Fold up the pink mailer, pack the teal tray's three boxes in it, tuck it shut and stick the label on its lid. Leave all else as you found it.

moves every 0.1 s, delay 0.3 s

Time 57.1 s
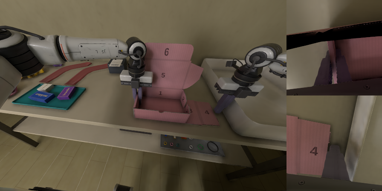C543 R590596325500600500599500487000e624527258 L494595337500600501599500488009e425521307 E509543

R495497501
R495492501
R493485502
R490480503500499502500
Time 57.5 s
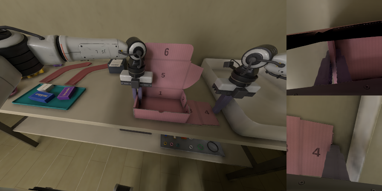C543 R588596325500600500599500487000e623528259 L493595337500600501599501488009e425521307 E509543

R484477503501499507500 L501507500
R478479504502500513500
R474491504502500519500
R472507504503499524500
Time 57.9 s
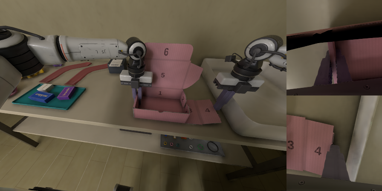C543 R586589325499600500599501488000e623526260 L493595337499600501599501488009e425521307 E509543

R477522503503499526500
R488521502503500524500
R488502502503500525500
R485481503503500525535e506509486
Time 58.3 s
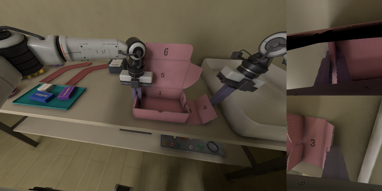C543 R576587326470595504595530489000e625528256 L493595337499600501599501488009e425521307 E509543

R482476503503500520500
R480482503502500512540
R475489504501500507540
R469494505500500503527
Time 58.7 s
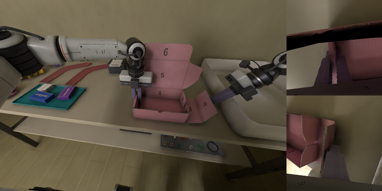C543 R570584327436576508576564491012e630537249 L493595337499600501599501488009e425521307 E509543

R464498505
R462500505
R466502505499500497500e490494517 Le501504501
R473503504499500493495e489489518
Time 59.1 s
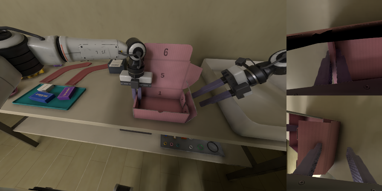C543 R557580329431572509571570491061e628538253 L493595337499600501599501488009e425521307 E509543

R482507502498499483500e483480524
R493512501496499473487e477473528
R500517500495500468500
R504520500496500467481
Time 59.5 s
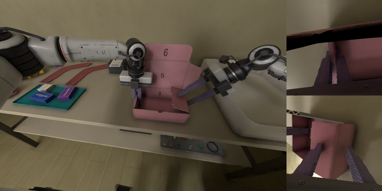C543 R545582330441580507580560491060e623533261 L493595337499600501599501488009e425521307 E509543

R506521500496500470500
R506520501497500475495
R506515501498500483500
R505510501499500492481
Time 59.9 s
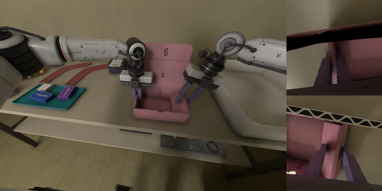C543 R546589330483599502598517488039e608522274 L493595337499600501599501488009e425521307 E509543

R504506500500500497500
R505504500500500499490
R506503500500500499490
R508502500500500498490
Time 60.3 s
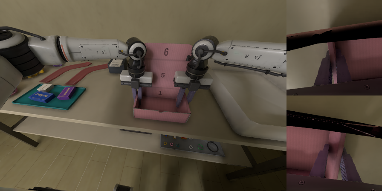C543 R547592330499600500599501488025e602520279 L493595337499600501599501488009e425521307 E509543

R507501500
R506501500500500497490
R505500500500500497490
R504499500500500498490
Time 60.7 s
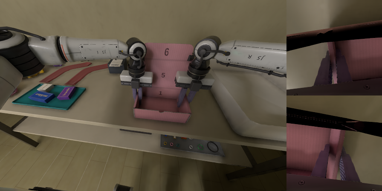C543 R548592330498600500599502488021e603520278 L494595337500600501599500488009e425521307 E509543

R503499500500500498491
R502499500500500499493
R501500501500500499494
R500500501500500499495
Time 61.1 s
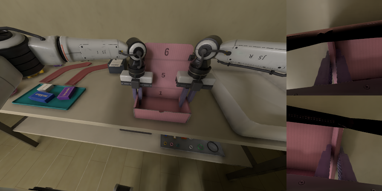C543 R549592330499600500599501488012e603520277 L494595337500600501599500488009e425521307 E509543

R500501501500500499497
R500505502
R500509502500499500500
R500513502
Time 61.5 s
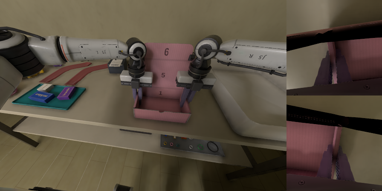C543 R549591330500600500599500488009e603520277 L494595337500600501599500488009e425521307 E509543

R500516502
R500516502499500500504
R500515501
R500513501
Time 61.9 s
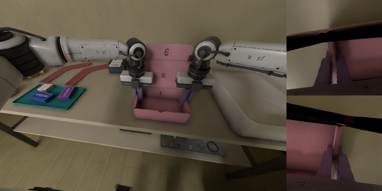C543 R549593330500600501599500488010e603520278 L494595337500600501599500488009e425522307 E509543

hold
R500510500
hold
R500509500499499500517 L500505499499500500517
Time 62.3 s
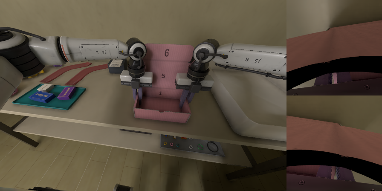C543 R550594331500600501599500488010e603521278 L494595337500600501599500488009e425522307 E509543

R500503500 L499500499
R500498500 L499494499
R500497500 L500493500
R499493500 L501492500
R499476500e498485497 L501475500
R500456500 L500454500500500500540
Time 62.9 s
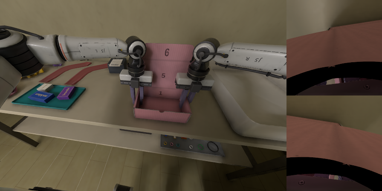C543 R550593330501600500599499489025e603521278 L493594336500600500599500488026e425521307 E509543

R503447498500500501500 L496445500501500500540
R509451497500499502534 L489451502501500500533
R524463494501496503500 L471472506501498500500e478487490
R539475490501494505500 L453494509502497500500e462497488
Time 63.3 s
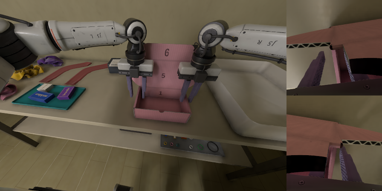C543 R550580330500600500599500489026e602515277 L493579337500600500599500488058e425516306 E509543

R546483487501493507500 L445504510503497500500e455505485
R548487487501493507500 L445506511503497500500e457508483
R549488487501493507500 L445506511503497500500
R545489488501494506500 L445507510503496501500
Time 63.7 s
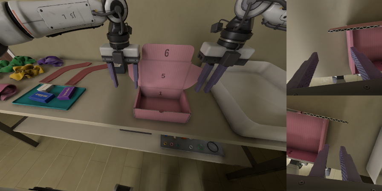C543 R562565327493600502600507496036e610511269 L478570339500600503600500491080e415511301 E509543

R527494492500496503500 L444507510503496501500
R509498497 L444506511503497501500
R500500500 L444507511503497500500
L445506511503496500500e474509477
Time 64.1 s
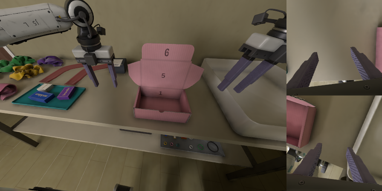C543 R582559322483598503598517506060e623515255 L453572344500600509600500496080e397515293 E509543

L445506511504496501500e478507478
L445505511504497501500e480508478
L445506511503497500500
L445506511503496500500
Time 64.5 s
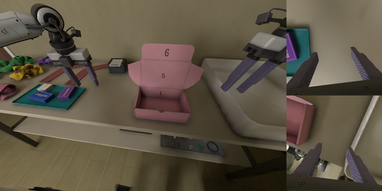C543 R583559321483599502598517506060e623516254 L425575349500599514600500502080e381521280 E509543

L445506510504496501500
L449505509504497501500
L469503506
L490501503
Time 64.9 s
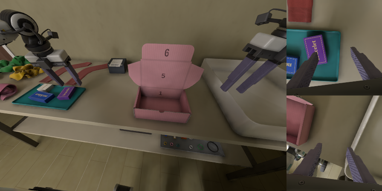C543 R583559321483599502598517506060e623516254 L400578354499598519600499507080e375525272 E509543

hold
L501500500
hold
hold
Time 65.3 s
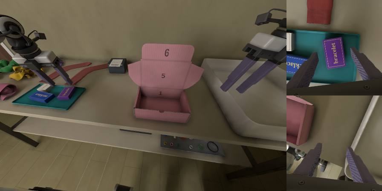C543 R583559321483599502598517506060e623516254 L392579355499598521600500508080e373527270 E509543

hold
R500499499 L501499499
hold
hold
hold
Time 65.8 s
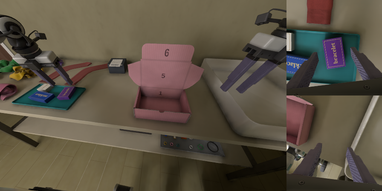C543 R583559321483599502598517506060e623516254 L392579355498598521600500509080e373527270 E509543

L498518505500499500500
L497535509
L498535506
L499523502
L500513500
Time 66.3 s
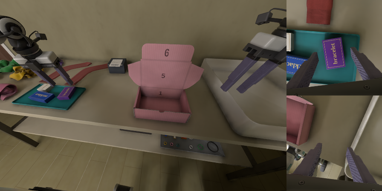C543 R583559321483599502598517506060e623516254 L392581356498598521600500509080e373527270 E509543

L500507500
hold
hold
L500500500500500500494
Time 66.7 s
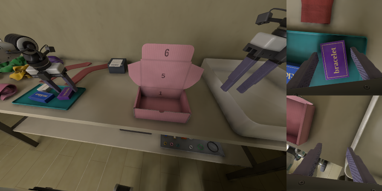C543 R583559321483599502598517506060e623516254 L392593357498598521600500509080e373530271 E509543

hold
hold
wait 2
L500500500500500500494
hold
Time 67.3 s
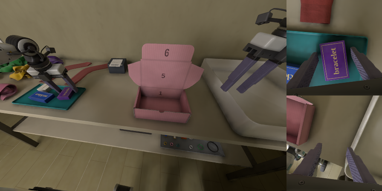C543 R583559321483599502598517506060e623516254 L392593358498598521600500509074e373530271 E509543

L500500500500500500494
hold
L500500500500500500494
hold
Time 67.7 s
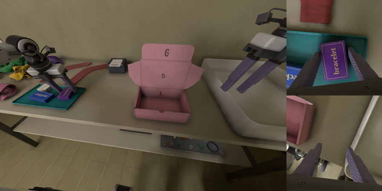C543 R583559321483599502598517506060e623516254 L392593358498598521600500509062e373530271 E509543

L500500500500500500494
hold
L500500500500500500494
L500499500
L500495500
L500489500
L500481500
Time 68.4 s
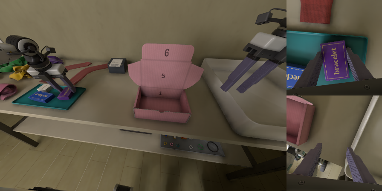C543 R583559321483599502598517506060e623516254 L392593358498598521600500509056e373530271 E509543

L500477500e502491502
L500484500
hold
hold
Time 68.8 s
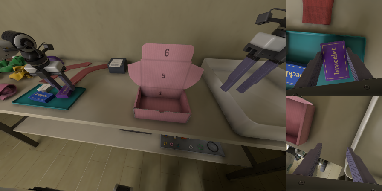C543 R583559321483599502598517506060e623515254 L392589358498598521600500509056e374529271 E509543

hold
hold
L524488493500502500500
L547475487500503500500
L555471484500504500500
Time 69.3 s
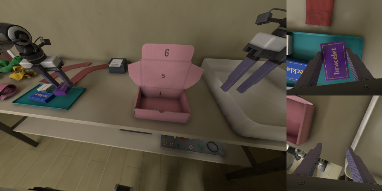C543 R583559321483599502598517506060e623516254 L391585358498598521600500509056e374528271 E509543

L556476484499504499500
L557484483499504500500e512486513
L559489482499504500500e514486515
L560494482500504499500e516488517
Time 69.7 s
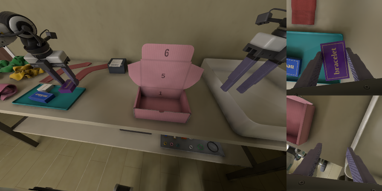C543 R583559321483599502598517506060e623516254 L408576353499598522600500505056e375525273 E509543

L560498483500505499500e519489519
L561499483499505499500e523488521
L561499483499504499500e528487523
L560498484500504499500e532487523
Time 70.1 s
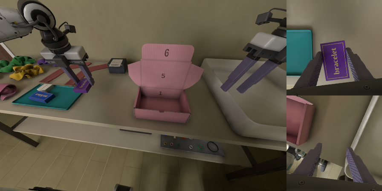C543 R583559321483599502598517506060e623516254 L434571346500598521600501500056e381519279 E509543

L560499485500504500500e536487523
L561499488500503500500e541488523
L562499491500502499500e547489522
L562500495500502499500e551490519
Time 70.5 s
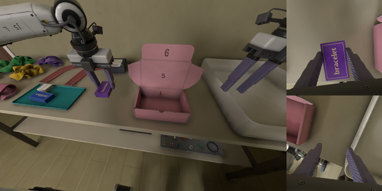C543 R583559321483599502598517506060e623515254 L461570338501598521600500493056e394513290 E509543

L562500498
L562500499
L562499499
L562499499
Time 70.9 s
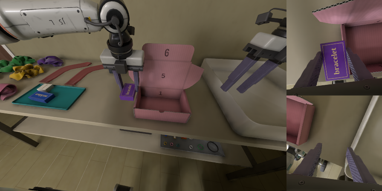C543 R583559321483599502598517506060e623515254 L489570334502598521599501489056e415508300 E509543

L560503500
L547520501
L531537501
L515545501
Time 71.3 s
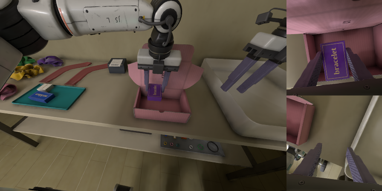C543 R583559321483599502598517506060e623515254 L516570334502598520599501489056e442507304 E509543

L503543501e502517505
L499531501
L499517501
L499508500
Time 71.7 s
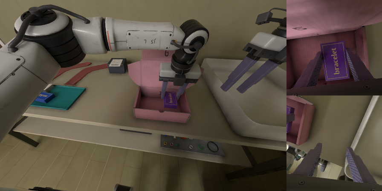C543 R583559321483599502598517506060e623515254 L532584334502598521599501489056e457515305 E509543

L499504500500500500510
L500501501500500500508
L500501501
L500501500
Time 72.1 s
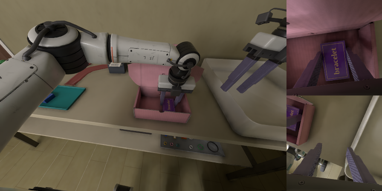C543 R583559321483599502598517506060e623515254 L532593334502598521599500489056e457518306 E509543

hold
hold
hold
hold
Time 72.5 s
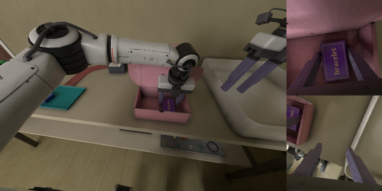C543 R583559321483599502598517506060e623515254 L532594334502598521599500489066e457519306 E509543

hold
L500474500
L499448500500500500513
L493442499
L483451499
L464472500
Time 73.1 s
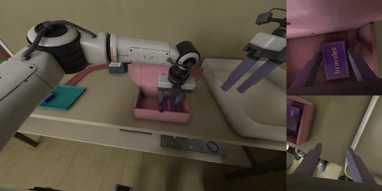C543 R583559321483599502598517506060e623515254 L532586334503598521599500489064e456513305 E509543

L447492499
L440501499
L439502498e442500495
L439503498e443501490
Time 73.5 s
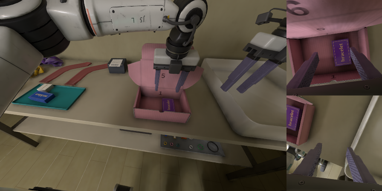C543 R583559321483599502598517506060e623516254 L520569334503598521599500489077e441507304 E509543

L439503499499498501500e445505487
L439503501499495501500e447507483
L439504502499491501500e451508480
L439505503499486501500
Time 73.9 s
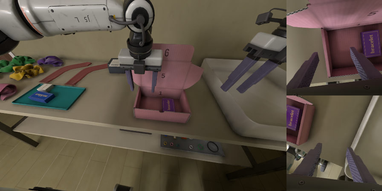C543 R583559321483599502598517506060e623516254 L496569333503598522599499489077e421507301 E509543

L439505505500481501500
L439504507500478501500
L439504507499477500500
L439505507499477500500e472510476
